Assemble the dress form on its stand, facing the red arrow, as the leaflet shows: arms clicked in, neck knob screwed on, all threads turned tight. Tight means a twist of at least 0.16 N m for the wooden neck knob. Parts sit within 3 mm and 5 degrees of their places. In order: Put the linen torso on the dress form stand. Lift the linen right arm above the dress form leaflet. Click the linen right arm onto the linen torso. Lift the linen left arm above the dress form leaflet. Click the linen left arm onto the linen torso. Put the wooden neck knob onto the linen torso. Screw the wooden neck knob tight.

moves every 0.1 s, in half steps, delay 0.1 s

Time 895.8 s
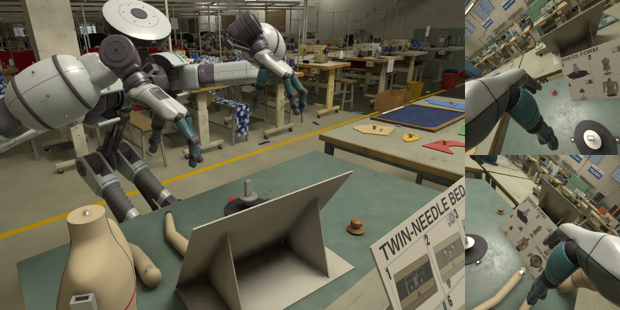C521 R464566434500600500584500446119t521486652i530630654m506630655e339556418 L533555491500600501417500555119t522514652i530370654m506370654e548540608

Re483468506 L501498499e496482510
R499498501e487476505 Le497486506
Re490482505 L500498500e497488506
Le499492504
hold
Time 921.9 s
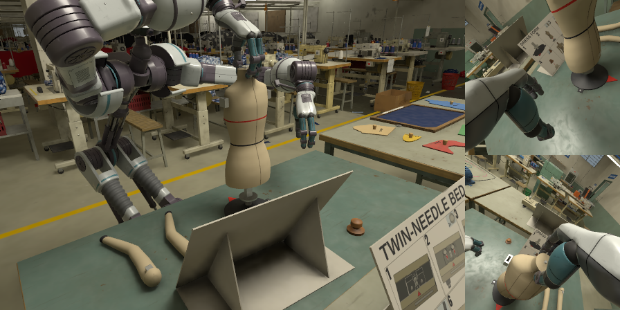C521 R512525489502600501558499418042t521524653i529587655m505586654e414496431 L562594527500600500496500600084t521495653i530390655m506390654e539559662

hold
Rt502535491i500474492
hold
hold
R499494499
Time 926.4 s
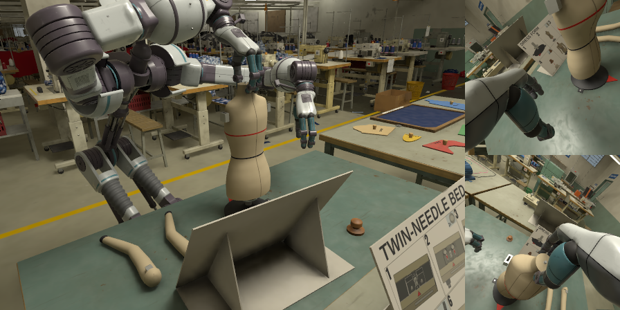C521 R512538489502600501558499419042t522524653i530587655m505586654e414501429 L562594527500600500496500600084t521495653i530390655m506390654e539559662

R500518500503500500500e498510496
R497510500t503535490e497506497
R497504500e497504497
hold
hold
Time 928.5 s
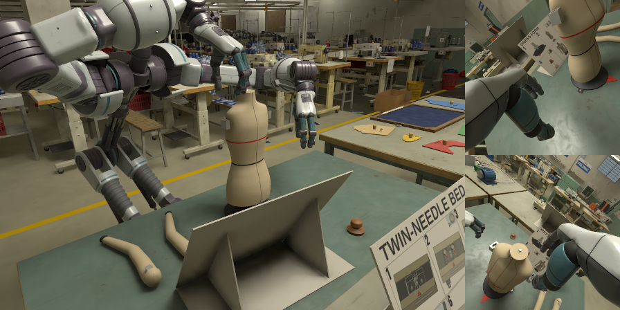C521 R496537475502600501580499440065t521515653i530600655m506600655e386511418 L562594527500600500496500600084t521495653i530390655m506390654e539559662

R439570448500458500500e373568479
R444578452500460500500e378564489
R447584454501460501500
R451588458501458501500
R454592461501458501500
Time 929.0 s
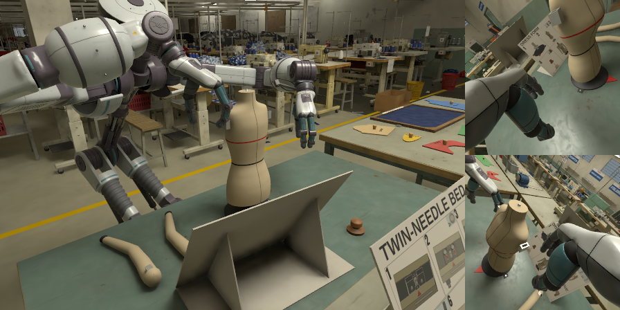C521 R481558462500600501597500475065t521515653i530600655m506600655e354528415 L562594527500600500496500600084t521495653i530390655m506390654e539559662

R459594462500460500500
R460594464501460499500
R460596467503458500500
R462596468501458501500
R463598469500458500500
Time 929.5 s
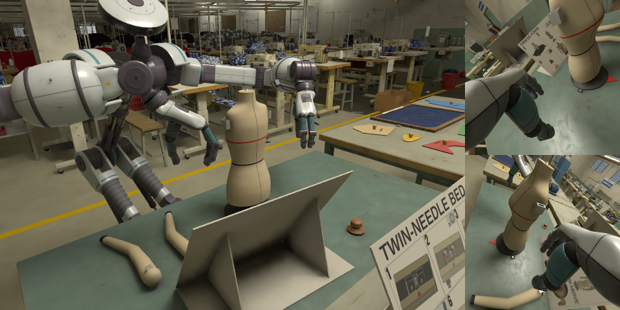C521 R470583453500600501599500513065t521515653i530600655m506600655e334539419 L562594527500600500496500600084t521495653i530390655m506390654e539559662

R466598469500460500500
R467600470500460500500
R469600472500458500500e486508504
R470598473500460500500
R473590476500466500500
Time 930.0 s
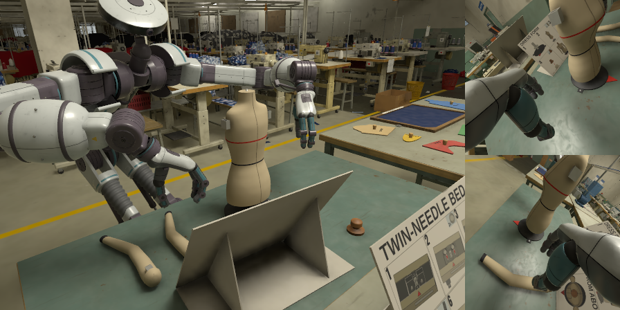C521 R462610445500600501588499548065t521515653i530600655m506600655e328543421 L562594527500600500496500600084t521495653i530390655m506390654e539559662

R479580484500474500500
R487562488500480500500
R493542493499488501500
R497524497
R499510501
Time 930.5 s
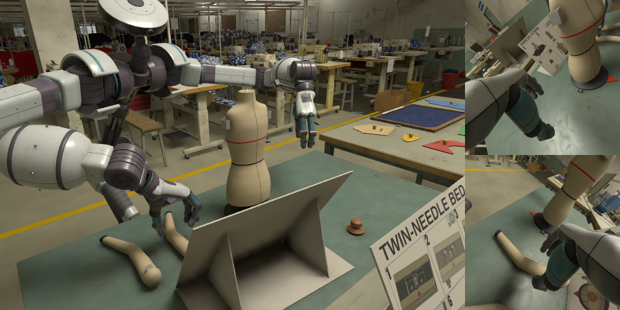C521 R459625442500600501579500561065t521515653i530600655m506600655e330546421 L562594527500600500496500600084t521495653i530390655m506390654e539559662

hold
hold
hold
R503506500t500504500i500496500m500496500
R506514500499500499500t500505500i500495500m500495500
R506526500t500505500i500495500m500495500
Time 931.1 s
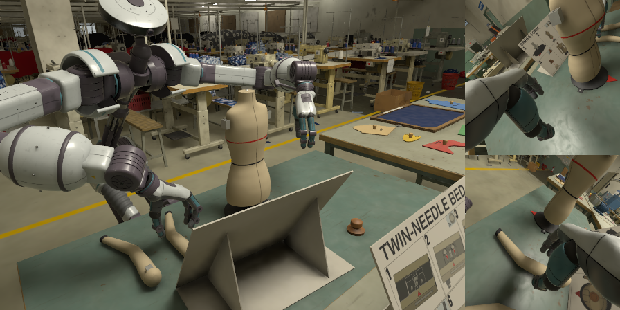C521 R459626442500600500579500561061t522517653i530598655m506598655e331546420 L562594527500600500496500600084t521495653i530390655m506390654e539559662

R506536500t500504500i500495500m500495500
R504540498t500504500i500495500m500495500
R504538498500500497500t500504500i500495500m500495500
R501530501t500504500i500495500m500495500
R499520501t500504500i500495500m500495500
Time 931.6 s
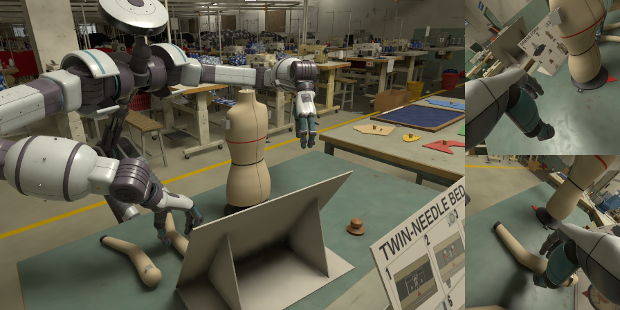C521 R460635442501600500579499561046t522523653i530590655m506590655e333549420 L562594527500600500496500600084t521495653i530390655m506390654e540559662

R500508500t500504500i500495500m500495500
R500504500t500504500i500495500m499500500
Rt499504500i500495500m500501500
Rt499499500i500495500
Rt501512498i500493498m500495499
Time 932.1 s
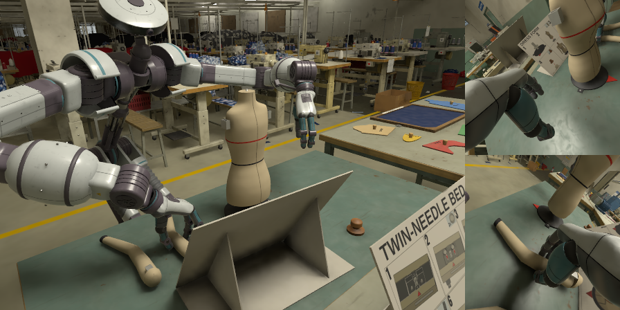C521 R460637442501600500579499561038t521527653i530583655m506587655e333549420 L562594527500600500496500600084t521495653i530390655m506390654e539559662

Rt502525493i500485495m500490497
Rt503536489i499479493m500488496
Rt503534489i499479493
R500498500t503534489i499477492m501487496 L499498499t500497500m500502500
R500492500 L497488494t500494500i500504500m500505500
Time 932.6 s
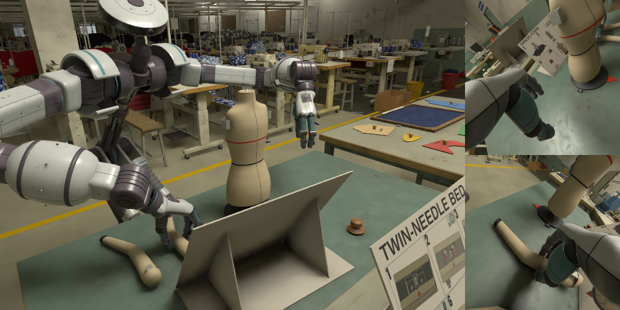C521 R460637442501600500579499561033t521530653i529583654m505585654e333549420 L562594527500600500496500600083t521494653i530390655m506390654e539559662

R500482500 L492476488499502501500
R504470501496500499500 L483456480500506500500i500504500m500503500
R509458505493500496500 L476438470500508500500t500498500i500501500
R518446510485498489500 L468420460500508500500t500492500i500504500m500503500
R528440514478498483500e490480502 L467408456500508500500t500499500i500502500m500501500e520462442
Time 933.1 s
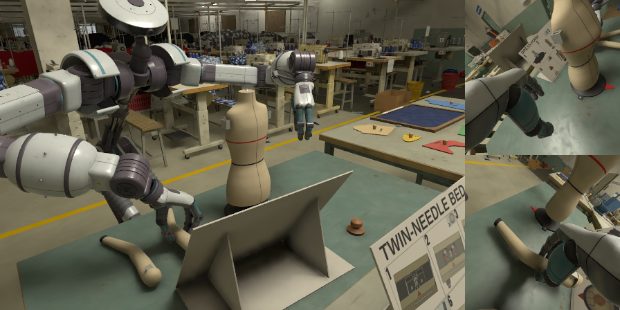C521 R462628443505600494579500561033t521530653i529582654m506585654e331548420 L557581521500600500501500600071t521487653i530395655m506396655e542555654

R536438519471498476500 L465404452500510500500i500501500e520456440
R541438521466498472500 L461406451500510500500e518456433
R543440518463496469500 L461408448500510500500t500502500e515458433
R543438512462496468500 L459408447500510500500e513456426
R539436508462498468500 L459412447501510501500e510456423
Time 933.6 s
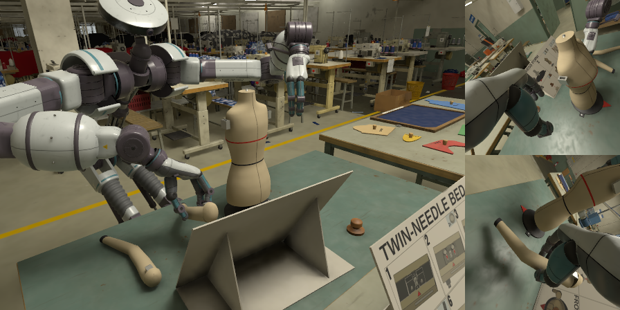C521 R474611446529589465577500563033t521530653i529582654m506585654e330544421 L547555508500600500510500600071t521488653i530396655m506396655e547544637

R536434503462498468500 L458414443500510500500e506452425
R534432493462496468500 L456416441500510500500
R529434486462496468500 L453420439500510500500
R523438478462496468500 L451424434500510500500
R518438471462496468500 L449426432499510501500
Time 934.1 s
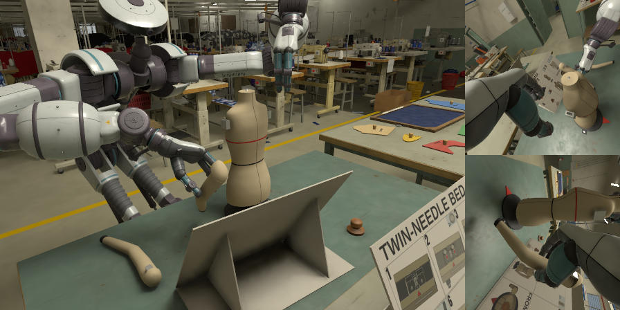C521 R483592443552560439576500565033t521530653i529582654m506585654e328544421 L535534492500600501519499598071t521488653i530396655m506396655e547531615

R512438463463496466500 L447432430499510501500
R508440459461498465500 L444438428499508499500
R503444455461498465500 L441444422499508499500e479448416
R500446452462496468500 L438452420500510500500e473450416
R498452452466496472500 L438464417500510500500e469460412
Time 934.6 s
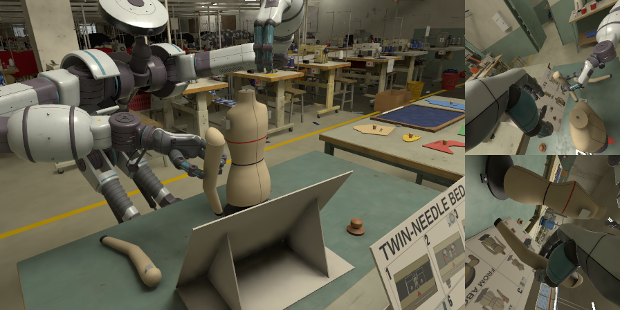C521 R486575431566519427574500567033t521530653i529582654m506585654e321545424 L520518472500600501528499596071t521488653i530396655m506396655e542519592

R498460458472498474500 L436476415499510499500e467474414
R497474468479498481500 L436490413499510499500e465482417
R499482480485498487500 L436500413499510499500e462488417
R500494492 L435518414500510500500e461498418
R500496497497500497500 L435524414499510501500e459502420
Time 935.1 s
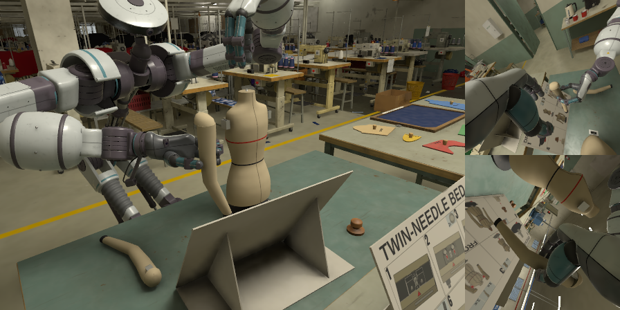C521 R485567424568497427573500568033t521530653i529582654m506585654e318544426 L503516449500600501537499593071t521488653i530396655m506396655e532514569

R500498500 L438536417497510500500e461508427
L441546422497508500500
L444556428499508499500
L451560434499508499500
L461556448499508499500e474516460
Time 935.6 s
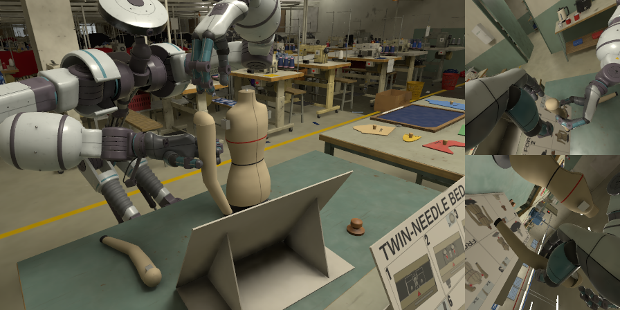C521 R485567423568497427573500568033t521530653i529582654m506585654e318544426 L488528428500600501544499590071t521488653i530396655m506396655e522519550

L471548463e487496485
L483532480499502501500e496486502
L494520492e500490503
Le503498506
hold
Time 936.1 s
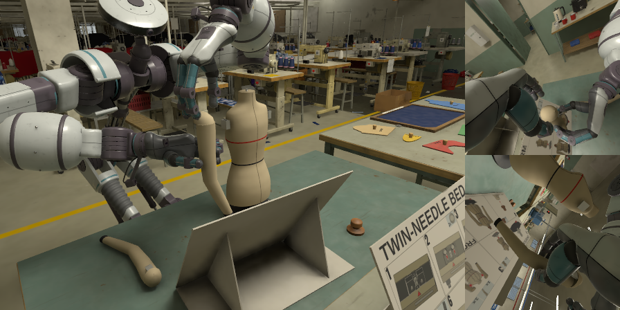C521 R485567424568496427573500568033t521530653i529582654m506585654e318544426 L484536423500600501547500588071t521488653i530396655m506396655e520517548

hold
L500502500
Lt500498500i500501500m500502500
L500506500t500494500i500504500m500505500
L503514500
L503526500500500497500t500495500i500504500m500505500
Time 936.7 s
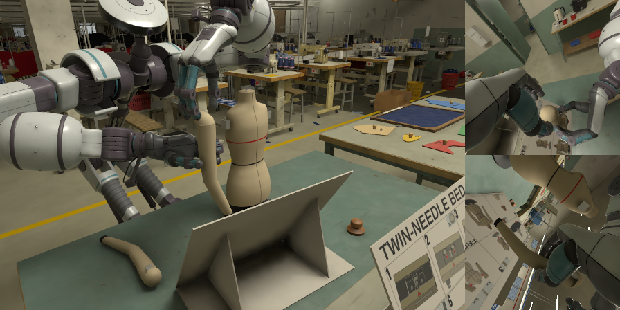C521 R485567424568497427573500568033t521530653i529582654m506585654e318544426 L484537423500600500547500589065t521484653i530399655m506399655e520518549

L504534498t500496500i500505500m500505500
L501538499i500505500m500505500
L501536499t500497500i500505500m500505500e507514507
L500528500t500497500i500506500m500505500
L501518501t500496500i500506500m500505500
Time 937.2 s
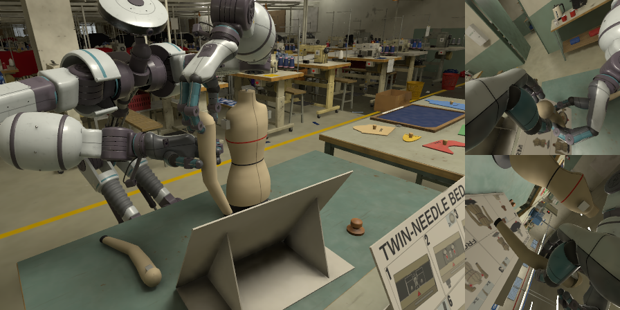C521 R485567423568497427573500568033t521530653i529582654m506585654e318544426 L484546422501600500547499589052t521479653i530406655m506407655e522522550

Lt500496500i500506500m500505500
L500502500t500496500i500506500m500505500
Lt500496500i500506500m500505500
Lt500496500i500506500m500505500
Lt500501500i500501500m500505500
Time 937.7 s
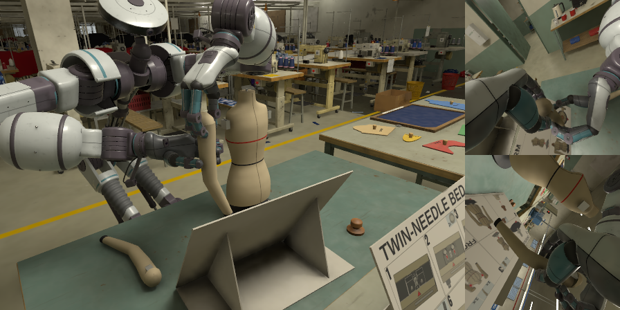C521 R485567424568497427573500568033t521530653i529582654m506585654e318544426 L484548422501600500547499588039t521474653i530415655m506415655e522523550

Lt500501500m500505500
Lt500493499i500507498m500502499
Lt501479496i500515496m500504498
Lt502472493i500519495m500506497
Lt502474494m500507497
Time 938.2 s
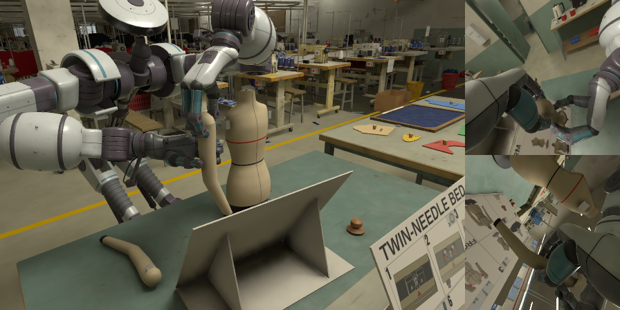C521 R485567424568496427573500568033t521530653i529582654m506585654e318544426 L484548422501600500547499589035t521473653i530417655m506418654e522523550

Lt503472493i499520494m500508497
Lt503469491i499522493m500509497
Rt503525493i500483495m500490496 Lt503465489i499525492m500510496
Rt501509499i500494499m500497499
Rt500499500i500501500m500501500 Lm501510496
hold
Rm500501500
R495500506t500500499i500500499
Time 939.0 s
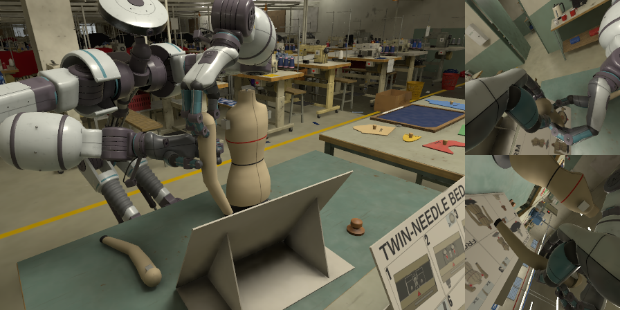C521 R485567424568497427573500568037t521528653i529585655m506587655e318544426 L484548422501600500547499589034t521471653i529416655m506418654e522523550

R488500513t500498500i500502500m500503500 L501500501500498500500
R479502524t500494500i500508500m500506500 L510496507500494500500
R469502531t500492500i500511500m500509499 L523488513500488500500
R462502541t500491500i500511500m500510500 L544478523500480500500
R457504545503500503500t500493500i500508500 L561472534500470500500
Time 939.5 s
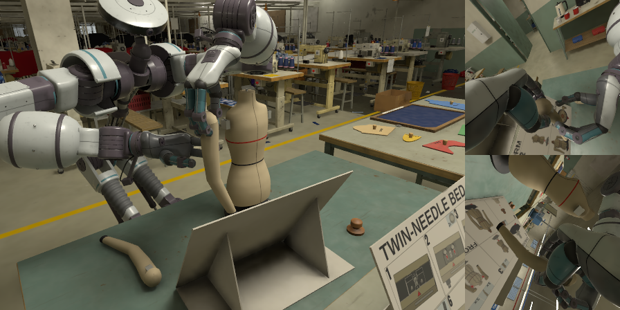C521 R480568429568497427573499568052t521521653i529594654m506594654e313542428 L488546424501600501541499591034t521471653i529417655m506418654e525522554

R456512536508502510500m500504500e478488512 L579466544500462500500e536466565
R457520523513502515500 L589464554500458500500e536460573
R457532509524502521500 L589466562500456500500e537464582
R460540496530502527500 L585472567500454500500e534468582
R463544490533502530500 L576482569501456499500e529476578
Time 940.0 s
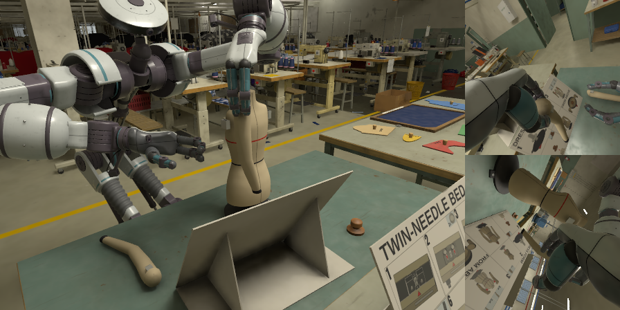C521 R468574435566515427574500567063t521516653i529600654m506600654e303536434 L509538438500600500505500600034t521471653i529417655m506418654e534513573

R468542487531502528500e481466515 L568486567501460499500e525476574
R470542486531504528500 L561494569500464500500e523484575
R471540487532504527500 L554498571500466500500e521484575
R473538489531504525500 L547504573501466499500
R471538487531502525500 L542504573501464499500
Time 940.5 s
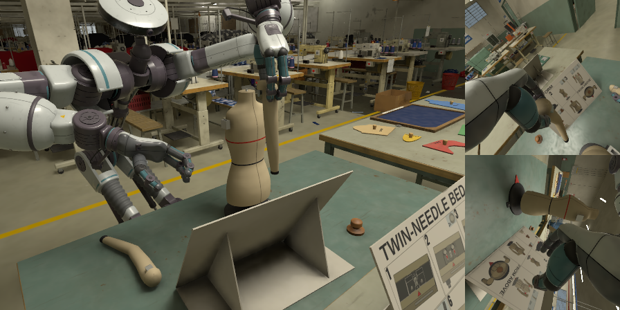C521 R460586432557550435575500566064t521516653i529600654m506600654e300527437 L526536456500600500470500595034t521471653i529417655m506418654e540509593

R471540487530502527500 L538510575501464499500
R472540486530504527500 L535516578500466500500e511490572
R474542487531504525500 L529520581500466500500
R471542487532504527500 L525524585503464500500
R468546485535504529500 L520530591503460500500
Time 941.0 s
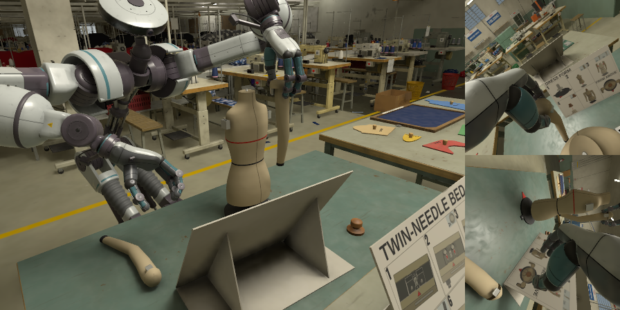C521 R452598429541577451577500564064t521516653i529600654m506600654e303521436 L535540477500600500441501581034t521471653i529417655m506418654e543508612

R465552482540504531500 L517538597503456500500t505466490e505502572
R464554481540502531500 L512544594503458500500e502502564
R466554480540502531500 L503542586501462499500e500502557
R468556482538504532500 L495540565503468500500
R469556483535504529500 L489530542501476501500
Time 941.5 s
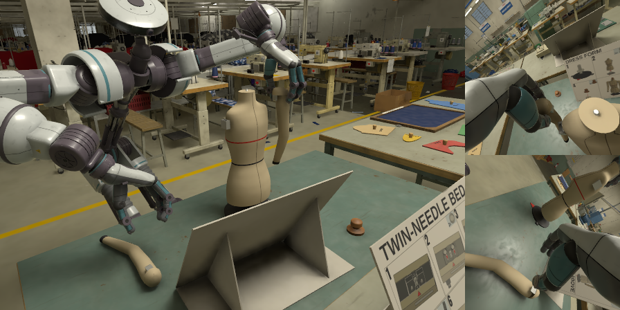C521 R442613426516597481578499562064t521516653i529600654m506600654e308531431 L538550502501600500416501554034t521471653i529417655m506418654e544509629

R475554486528504523500 L490524518501486501500
R482548490519502517500 L490514502
R490534493509502511500 L491506498503500500500
R494522497503502506500
R497510500
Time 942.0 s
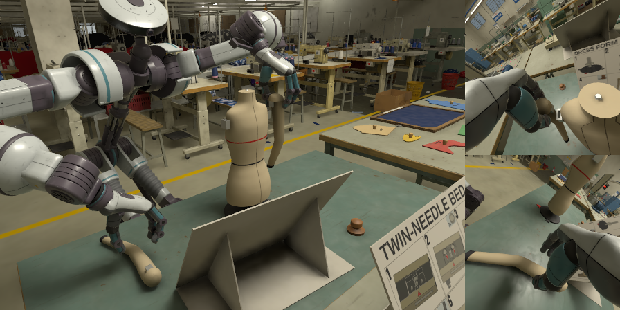C521 R436625424500600499579500561064t521516653i529600654m506600654e312540429 L536555505500600500411500546034t521471653i529417655m506418654e544510628

hold
R500500500500500500500
hold
hold
L497500500
L493502499
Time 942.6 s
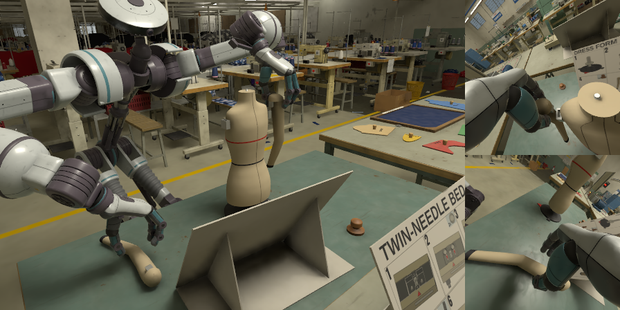C521 R436626424500600500580500561064t521516653i529600654m506600654e312541429 L536555505500600501411500546034t521471653i529417655m506418654e544510628

L489504498500498500500
L487506496
L489506498
L492504500
L494502500499500501500
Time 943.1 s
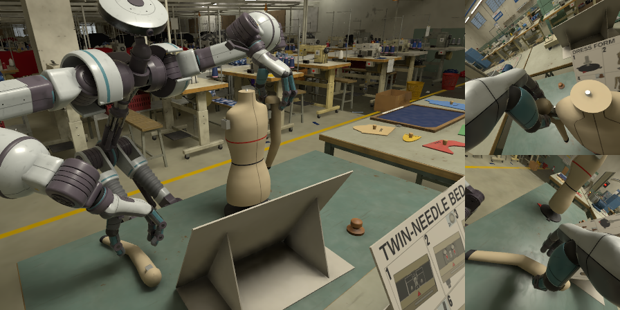C521 R436626424500600500580500561064t521516653i529600654m506600654e312541429 L533556505500600501411500545034t521471653i529417655m506418654e544510627

hold
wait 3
L501500501
L501502501500498497500
L501506501
L500508500500500500500
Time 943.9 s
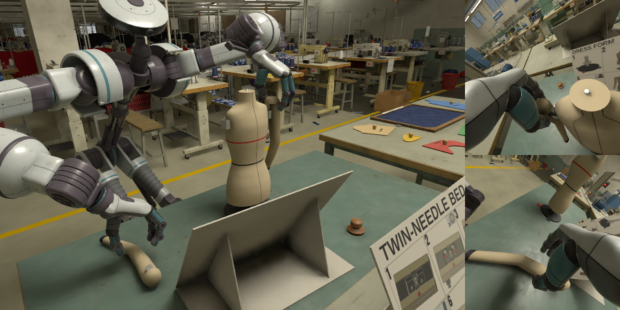C521 R436626424500600500580500561064t521516653i529600654m506600654e312541429 L533557505501600500410501545034t521471653i529417655m506418654e544511627

L500510500
L500510500
L500512500
L500510500
hold
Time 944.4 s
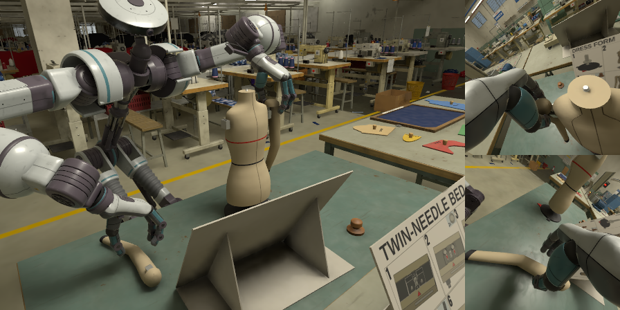C521 R436626424500600500580500561064t521516653i529600654m506600654e312541429 L533559505500600500411500545034t521471653i529417655m506418654e545512627

hold
hold
L500504500e499496499
L500508500e500500500
L500514500e500500503
L501518501e501508501
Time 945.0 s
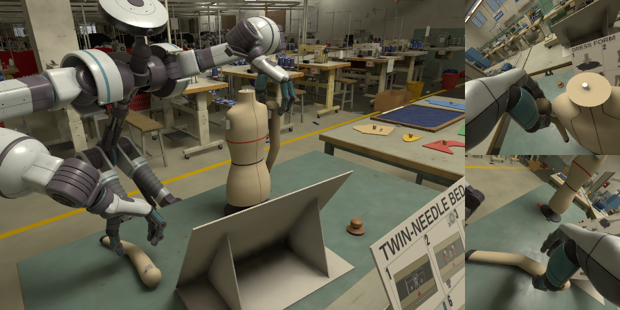C521 R436626424500600500580500561064t521516653i529600654m506600654e312541429 L533561505500600500411500545034t521471653i529417655m506418654e545512627

L501518501e503512503
L500522500e503512500
L501526499e501506499
L500526497e503510497
Le503510497
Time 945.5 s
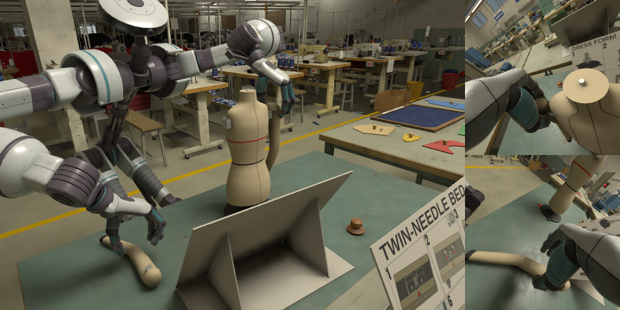C521 R436625424500600500580500561064t521516653i529600654m506600654e312541429 L533562505500600499410501545033t520471653i529416655m506418654e545513628

hold
L499526499
hold
hold
L498522496
L498518496
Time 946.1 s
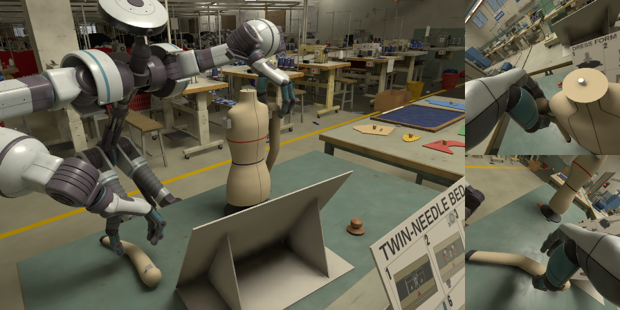C521 R436625424500600500580500561064t521516653i529600654m506600654e312541429 L533562505500600499410501544033t520471653i529416655m506418654e545513628

L497514497
L499508499
L499502499
L499498499
L500494500
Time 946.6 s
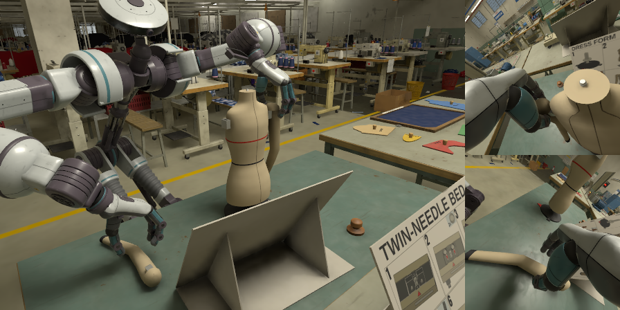C521 R436626424500600500580500561064t521516653i529600654m506600654e312541429 L533562505500600500411500545034t521471653i529417655m506418654e545513627

L500494500t504466489i500525492
hold
L500494500
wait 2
L499500501
hold
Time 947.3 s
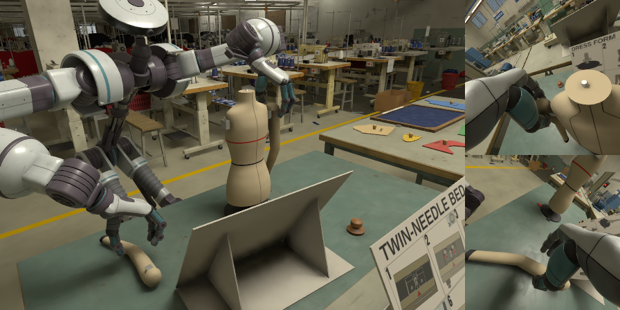C521 R436626424500600500580500561064t521516653i529600654m506600654e312541429 L533562505501600500411501545034t521471653i530417655m506418654e545513627

hold
L500498500
Rt500502500i500499500m500499500 Lt503470492i499522493m500509497
R501504501t500506500i500496500m500496500 Lt501486497i499510497m500504498
R501510501i500495500m500495500 Lt501500500i500499500m501500500
R501522501t500505500i500495500m500495500 L500500500t500501500m500499500
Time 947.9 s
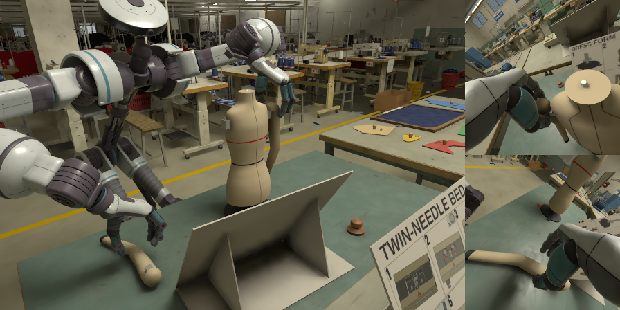C521 R436627424500600500580500561056t521520653i529597654m506597654e312541429 L533562505500600500411501545036t521472653i530415655m506417654e545513627

R503532500501500499500t500503500i501495500m500495500
R503538500t500503500i501495500m500495500 Li500499500m500499500
R500540500t500503500i500495500m500495500 Lt500501500i500498500m500498500
R499532501t500503500i500495500m500495500 Lt500504500i500494500m500493500
R500522500t500503500i500495500m500495500 Lt500508500i500492500m500490500
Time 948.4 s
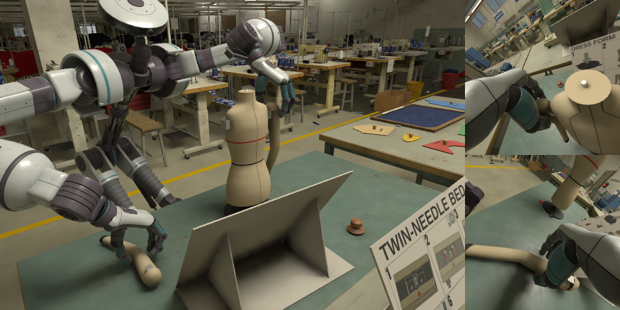C521 R436636424500600501580499561043t522525653i530589654m506589654e314546428 L533562505500600500411500545042t521475653i530412655m506414654e545513627

Rt500503500i500495500m500495500 Lt500509500i500490500m500489500
R500504500t500503500i500495500m500495500 Li500492499m500491500
Rt500504500i500495500m500501500
Rt500501500i500499500m500499500 Lt501501500
Rt501514498i500492498m500495499 L500500500
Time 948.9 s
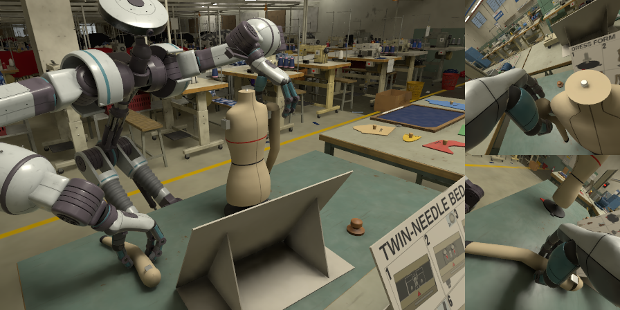C521 R436637424501600500580499561037t522527653i530584655m506585654e314546428 L533562505500600500411500545062t521484653i530401654m506401654e545513627

Rt502527493i499483495m500490497
Rt503534490i499478493m501489496
Rm501489496
Rt503535489i500477492m501487496 Lt500499500
hold
hold
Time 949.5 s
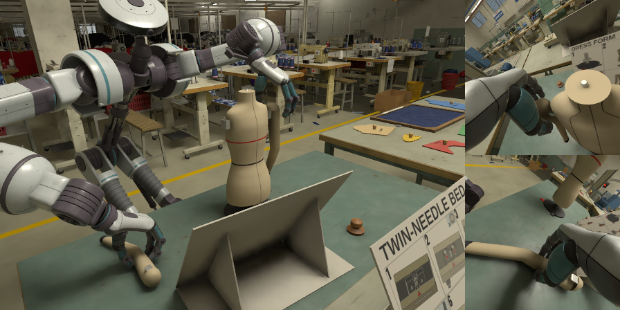C521 R436637424500600500580499561033t522529653i530582654m506583654e314546428 L533562505500600500411500545062t522483653i530401654m506401654e545513627

R501502499
hold
hold
L500490500t500503500i499498500m500498500
L501480501t500505500i499495500m500495500
R500502500 L500466500
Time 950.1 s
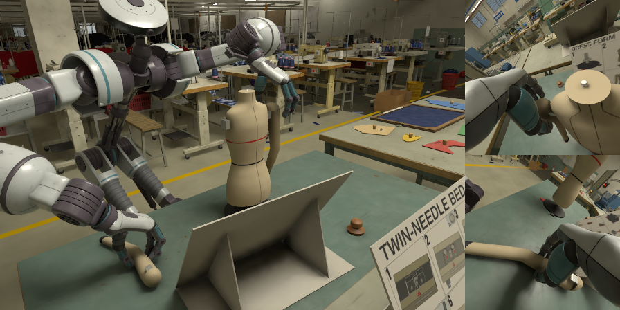C521 R437637424500600500580499561033t522529653i530582654m506583654e314546428 L533560505500600500411500545064t522484653i530400654m506400654e545512627

R500500500 L500454497500502500500i500497500
R500494500 L495438490500508500500e491468495
R501484501 L488430484500514500500e490462493
R504470504497500497500 L477424471500522500500
R507456507494500495500 L470424459500530500500
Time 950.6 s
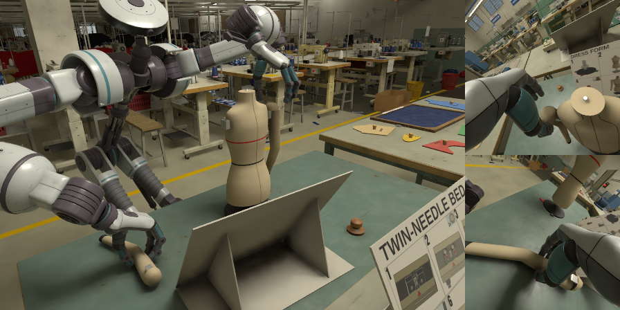C521 R437635424501600500580499561033t521529653i530582654m506583654e313545428 L531545502500600500414500551071t521488653i530396654m506396654e543505625

R516446515485500489500 L462430444500536500500
R527440521478502483500 L453440433500540500500e492478449
R534440528469502477500 L448452423500540500500e491482438
R540438531465502473500 L444462419500540500500e490486431
R545438530462502471500 L442474415499540501500e491498427
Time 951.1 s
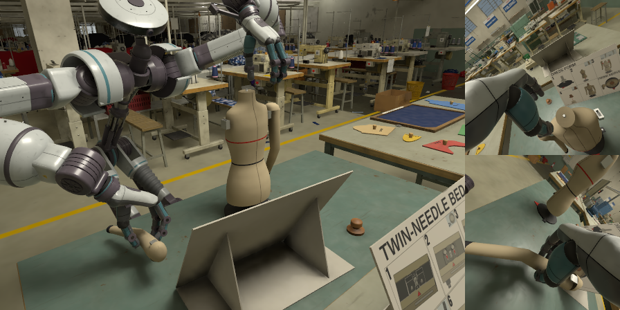C521 R444620428514597480580500560033t521529653i530582654m506583654e309533431 L520529485500600501436500577072t521488653i530396654m506396654e540499610

R544438526462502471500 L441484414499540501500e489504423
R543438521462502471500 L443492414499538501500e488508421
R540440512462502471500 L444496416499538501500e486510426
R540440504462500471500 L445500418499538499500
R538438497462500471500 L444502416499538499500
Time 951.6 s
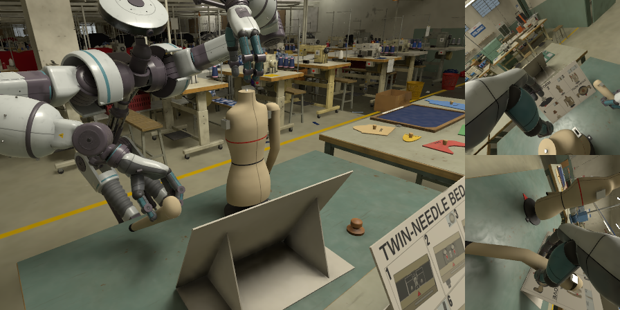C521 R456603432536578449582500557033t521529653i530582654m506583654e307529432 L504525463500600501468499595072t522488653i530396654m506396654e536501589

R536436487462502471500 L441506414499538501500
R534436480460504472500 L439510412499540501500e472522412
R531438472459502471500 L440512411499540501500e466520412
R529438465457502470500 L440512411499540499500e460524410
R525442458456502471500t504535489i499478493 L439516412497540500500e456526409
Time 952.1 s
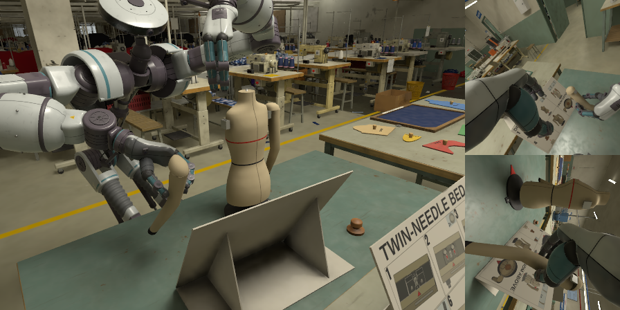C521 R465585426551544426583499556033t522529653i530582654m506583654e307533432 L489527440500600501504499600072t522488653i530396654m506396654e528506565

R525444452458504472500 L439518412499540501500
R520450451461502475500 L442518415500538500500e442518415
R515458457466502478500 L444524419500536500500e437494427
R510468466474502481500 L453524433499530499500e444478446
R506478478481502488500 L465522452497522500500e457480461
